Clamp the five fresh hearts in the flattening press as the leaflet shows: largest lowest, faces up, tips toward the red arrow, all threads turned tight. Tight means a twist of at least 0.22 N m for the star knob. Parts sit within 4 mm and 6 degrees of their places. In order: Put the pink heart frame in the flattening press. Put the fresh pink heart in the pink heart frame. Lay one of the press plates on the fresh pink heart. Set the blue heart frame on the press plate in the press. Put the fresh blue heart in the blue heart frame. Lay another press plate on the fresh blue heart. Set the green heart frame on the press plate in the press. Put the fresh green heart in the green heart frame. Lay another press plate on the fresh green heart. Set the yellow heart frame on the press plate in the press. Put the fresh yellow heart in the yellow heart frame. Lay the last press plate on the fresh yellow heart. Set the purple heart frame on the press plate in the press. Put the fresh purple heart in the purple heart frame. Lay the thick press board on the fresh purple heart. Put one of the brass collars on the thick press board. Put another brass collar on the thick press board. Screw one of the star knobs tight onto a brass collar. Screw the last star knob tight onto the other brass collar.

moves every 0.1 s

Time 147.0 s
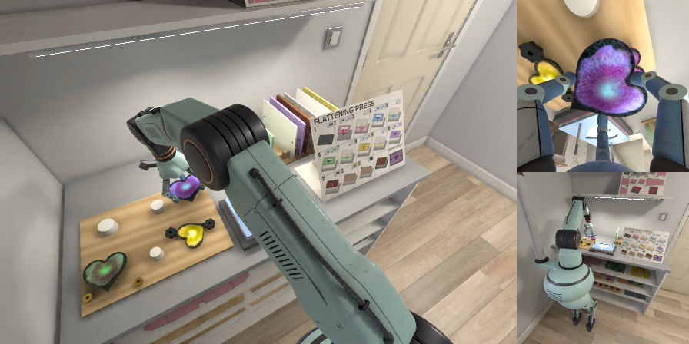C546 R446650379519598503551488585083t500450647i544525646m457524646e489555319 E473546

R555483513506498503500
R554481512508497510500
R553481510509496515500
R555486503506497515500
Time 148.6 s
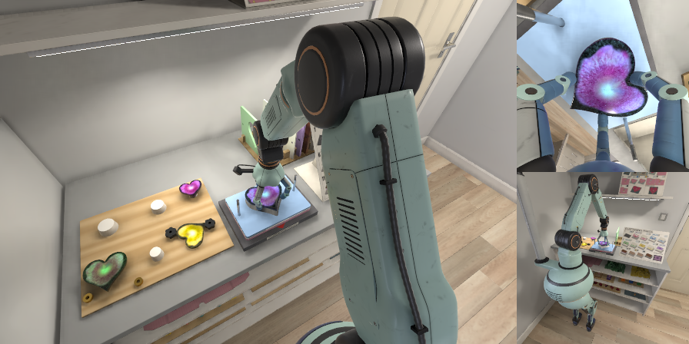C546 R508654372500600500551500586083t500450647i544525646m457525646e525528315 E473546

R501506500499501500500
R502512501
R501513501
R500509500
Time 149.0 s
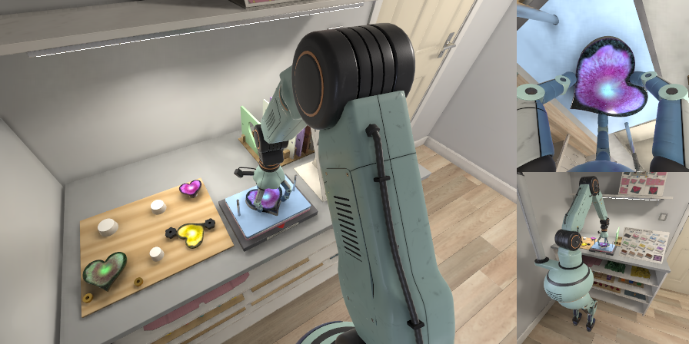C546 R508658372500600499552501586083t500450646i544525646m457525646e525530318 E473546

R500504499
hold
R500500500
hold
Rt500504500i493497500m507498500
R500500500t500501500i498499500m502499500
Rt500499500i501500500m499501500
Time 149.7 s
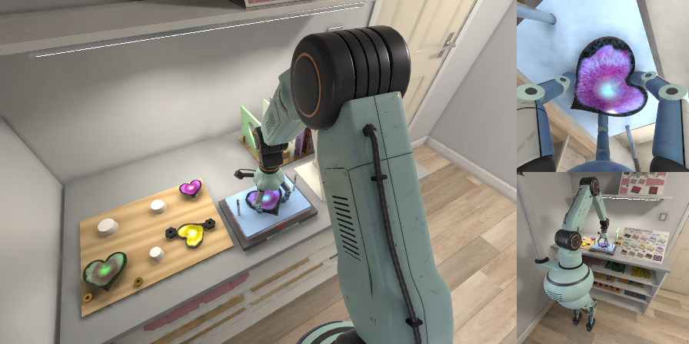C546 R508659372500600499552501586084t500450647i544525647m457525647e525531318 E473546

Rt500497500i503501500m497502500
Rt500495500i504502500m495503500
Rt500494500i505504500m493504500
Rt500496500i503503500m495502500
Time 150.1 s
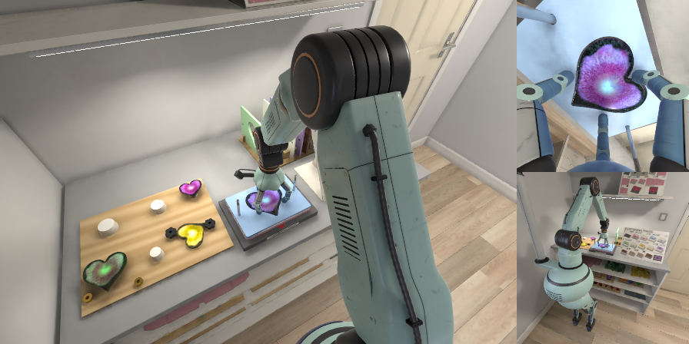C546 R508659372500600499552501586093t500445647i548527647m453528647e525531318 E473546

Ri501501500m498501500
hold
hold
R500489500500502500500t500513500i490494500m510494500
R500479500501505501500
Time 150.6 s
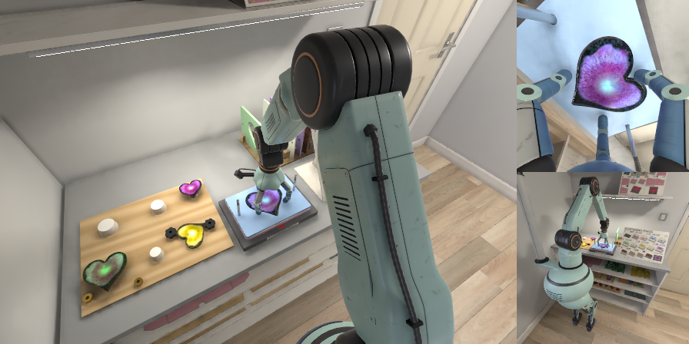C546 R508657372500600499553501585094t500445647i548528647m452528647e525530317 E473546

R500483499502509502500i490494500m510494500
R501494499503511503500t500511500i490494500m510494500
R500499501502508502500t500511500i490494500m510494500
Rt500512500i489494500m510494500
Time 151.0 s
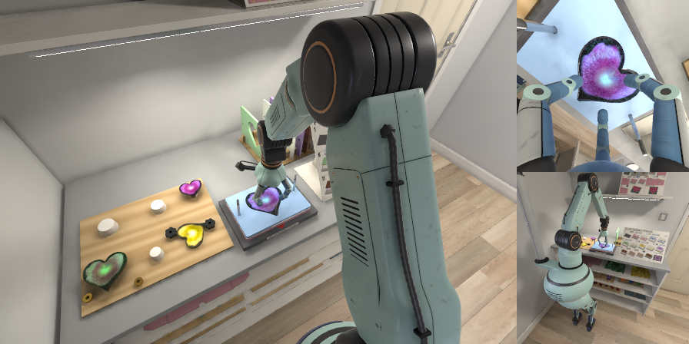C546 R509653372497600503563500578067t500459647i537521647m463521647e527526314 E473546

Rt500513500i489494500m511494500
Rt500512500i489494500m511494500
Rt500505500i490494500m510494500
Rt500505500i495497500m505497500
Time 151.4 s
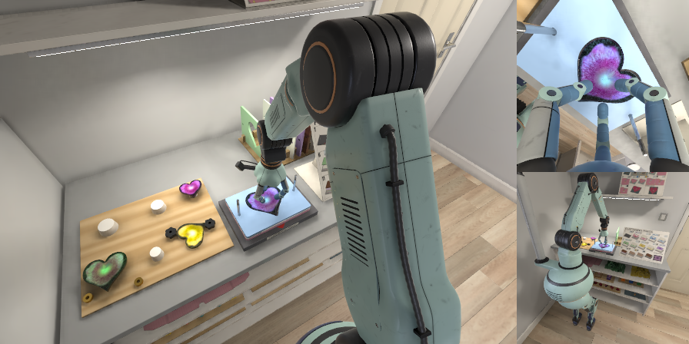C546 R508653373497600503564500577036t500475647i523513647m477513647e527526314 E473546

Rt500502499i498499499m502499499
Rt500507498i495497497m505497497 B501499500
Rt500502499i497498499m503498499 B509496500
Rt500504499i493496498m507496498 B522492500
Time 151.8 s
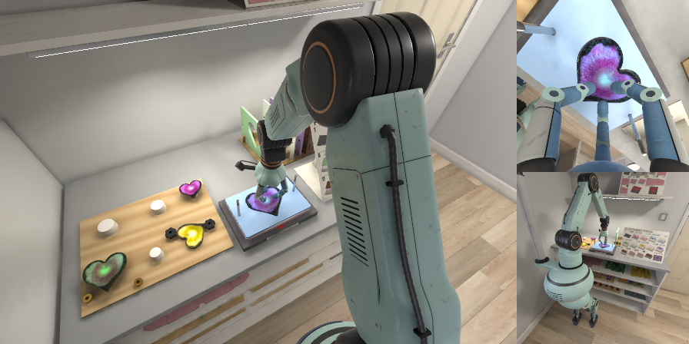C546 R508652373497600503564500577025t500480645i518510645m482510645e526526315 E473546

R500501503t500504499i493496498m507496498 B533488500
Rt500498501i502501501m498501501 B535487500
B526490500
B511495500
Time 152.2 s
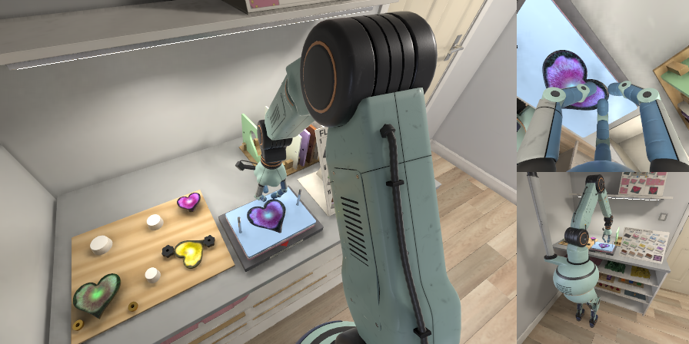C547 R509653372497600502564500577023t500480646i516509645m483509645e527526312 E473546

hold
hold
hold
hold
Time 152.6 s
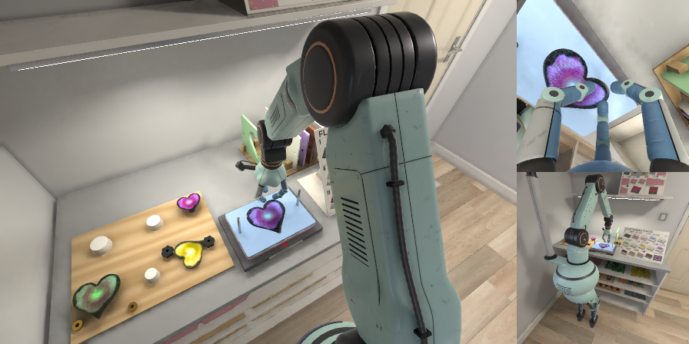C546 R508652373497600503564500577027t500478646i519511646m481511646e527526314 E473546

hold
hold
R500498500
R500487507500499499500
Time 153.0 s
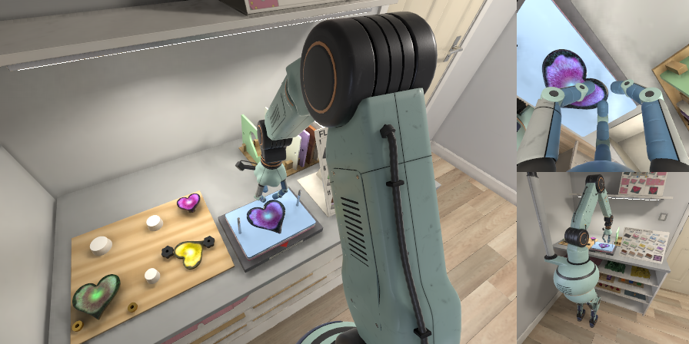C546 R508652373497600503564500577027t500478646i519511646m481511646e527526314 E473546

R499474515499498498500
R499460522499498497500
R500452528499498496500
R504453536501501497500
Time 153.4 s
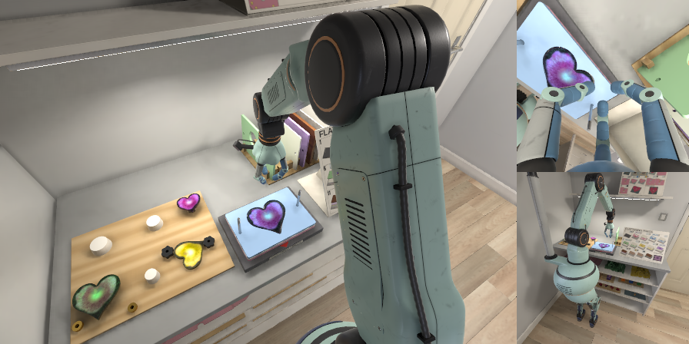C546 R508636382501600502561498579027t500478646i519511646m481511646e528525312 E473546

R510458543505504499500
R517468548508508502500
R522478551510512505500
R527488553508513506500
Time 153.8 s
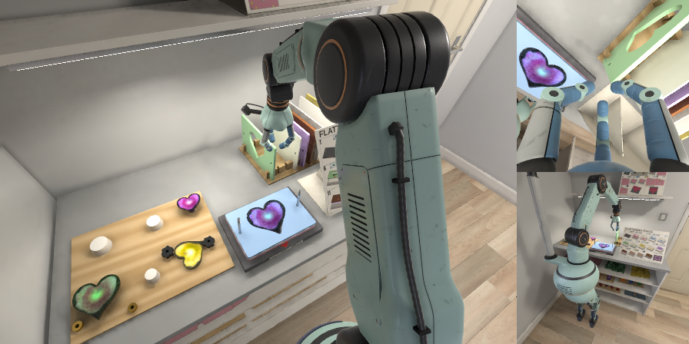C546 R514622400500600510568493573027t500478646i519511646m481511646e531527316 E473546

R530494554505513505500
R530500553501513505500
R529504548499512505500
R523505535498509504500
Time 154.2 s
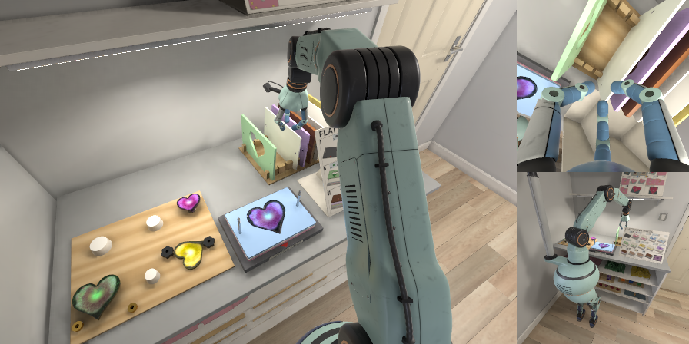C546 R528620425494599514583497556027t500478646i519511646m481511646e537541331 E473546

R515504522499506503500
R507502511
hold
hold
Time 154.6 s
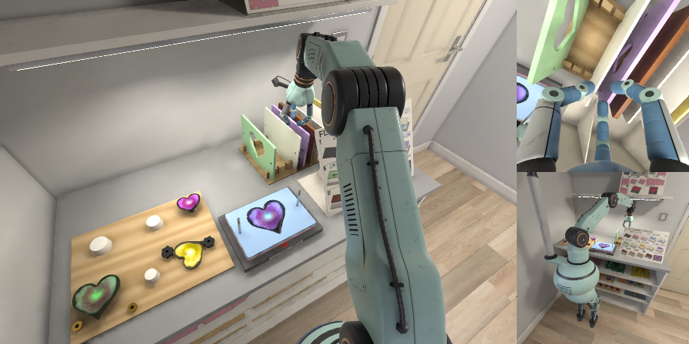C546 R532621431492599513586500551027t500478646i519511646m481511646e539548337 E473546

R495508508
R491516516500500501500
R489520520
R489519518
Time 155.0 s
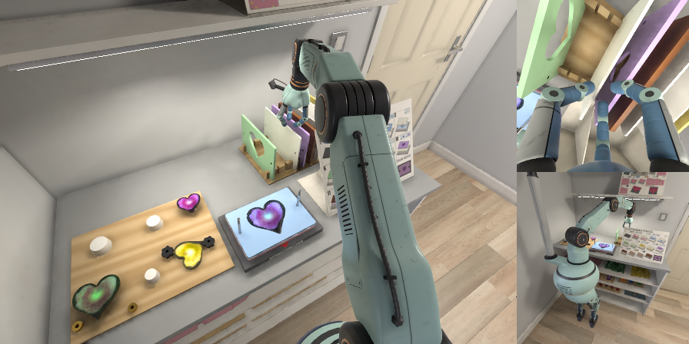C546 R529625436492599513586500551027t500478646i519511646m481511646e538558342 E473546

R490519516
R491517514
R495511508
hold
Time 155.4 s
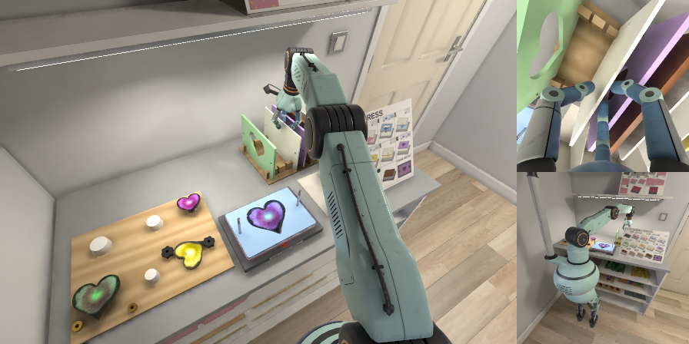C546 R525634442492599513586501551027t500478646i519511646m481511646e537571347 E473546

hold
hold
R500500501t500505500i497498500m503498500
hold
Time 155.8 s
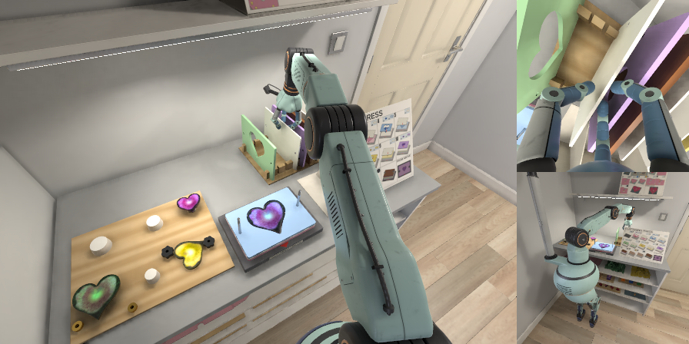C546 R525633442491599514586500551027t500478646i519511646m481511646e537571347 E473546

Ri497498500m503498500
Rt500505500i496498500m504498500
Rt500504500
Rt500504500i496498500m504498500
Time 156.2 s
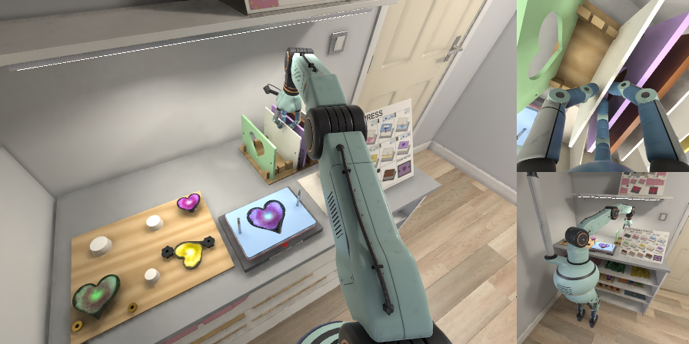C546 R525633443491599514586500551016t500485646i514508646m485508646e537571347 E473546

Rt500505500i496498500m504498500
Ri496498500m504498500
Ri496498500m504498500
Rt500499500i496497500m499500500
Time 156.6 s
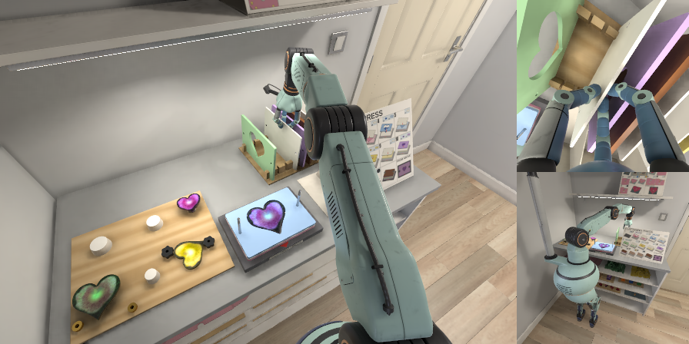C546 R525633443491599514586500551010t500488647i511507647m488507647e537571347 E473546

Ri495497500m499500500
Ri495496500
Ri495496499
Rt500507497i493495495m507496496
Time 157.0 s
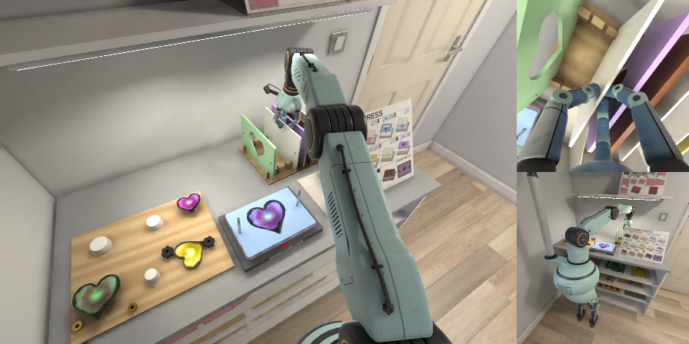C546 R525633443491599514586500551008t500487647i508505648m488507647e537571347 E473546

Rt500518490i481488485m519489487
Rt500526483i472483474m529483477
Rt500527482i472481473m527484477
Rm527484477
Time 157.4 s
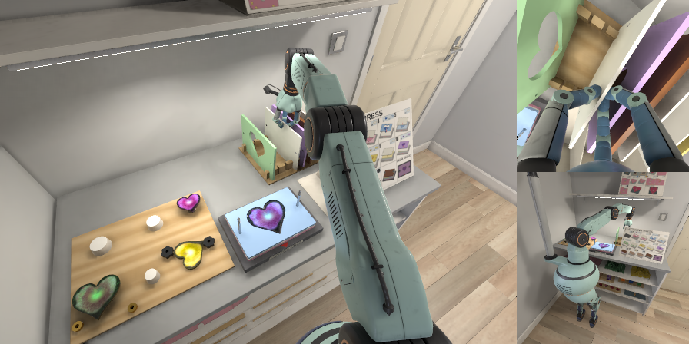C546 R525634443491599513586500551000t500490646i504505645m494505644e537571347 E473546

R501498499i473481474
R503493495
R506487490
R509482485
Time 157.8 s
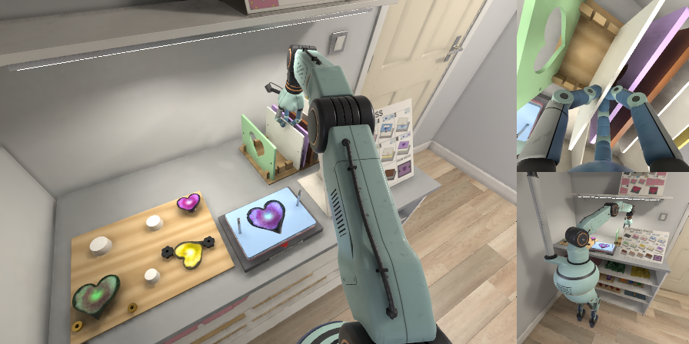C546 R527630439491599514586500551000t500490646i504505645m494505643e537565345 E473546

R511477482
R511474481
R511472482
R510462483499503502500
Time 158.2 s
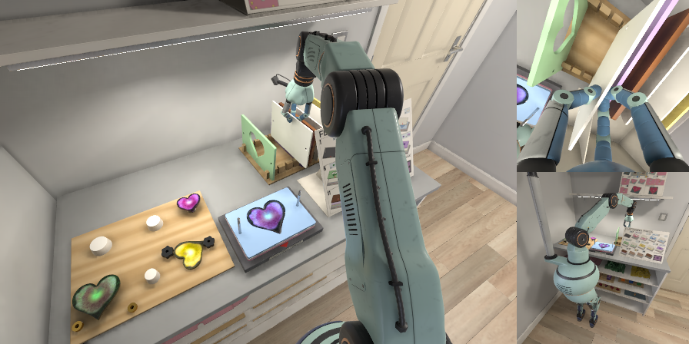C546 R532618432491599514586501551000t500490646i504505645m494505643e540550337 E473546

R508451485498506505500
R503445490496510510500i472482473
R498445494495513515500
R492453487494512519500
